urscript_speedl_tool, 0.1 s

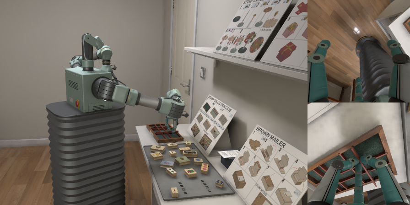R 136 640 1738, 0 100 1, -70 0 -71, 2, tips 0 -7 146, 10 6 147, -6 3 146. L -336 394 2015, 0 100 0, 100 0 -8, 142, tips 0 82 147, 71 -41 147, -71 -41 147. Base. Camera 1507, 0 25 97, 100 -2 0

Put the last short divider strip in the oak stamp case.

speedl(in_tool([0.001, 0.000, 0.011, -0.06, 0.18, -0.05]), a=5) # right
rq_move(255) # right
set_thumb([0.000, 0.000, 0.000]) # right
set_index([0.000, 0.000, 0.000]) # right
set_middle([0.000, 0.000, 0.000]) # right
speedl(in_tool([0.000, 0.000, 0.000, 0.00, 0.00, 0.00]), a=5) # left
rq_move(0) # left
set_thumb([0.000, 0.000, 0.000]) # left
set_index([0.000, 0.000, 0.000]) # left
set_middle([0.000, 0.000, 0.000]) # left
set_base([0.000, 0.000, 0.00])
